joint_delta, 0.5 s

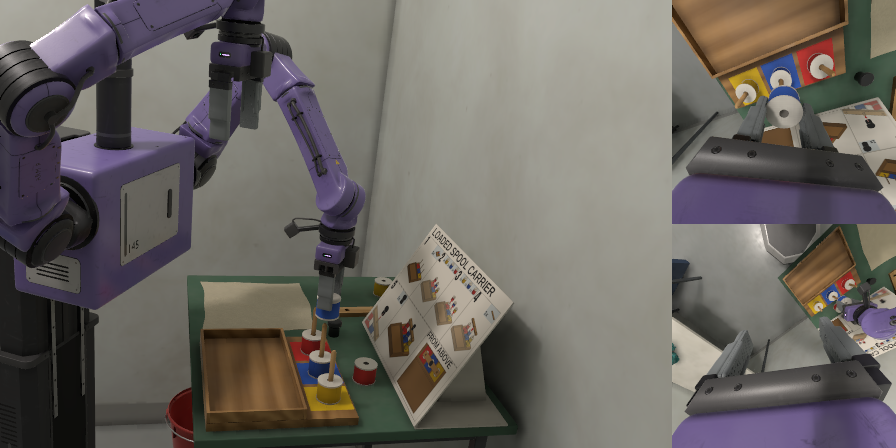R joints 157 32 75 89 26 -147 121, 339 -118 1355, 0 0 -100, 0 100 0, 94. L joints 153 2 20 113 -4 -50 42, 448 135 988, 0 1 -100, 1 100 1, 46. Torso joints 762. Base. Camera 769 -1071 1569, -25 91 -32, 95 29 10

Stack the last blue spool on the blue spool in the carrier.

R499500500500499500500500 L487490504501496520501489 B500500500
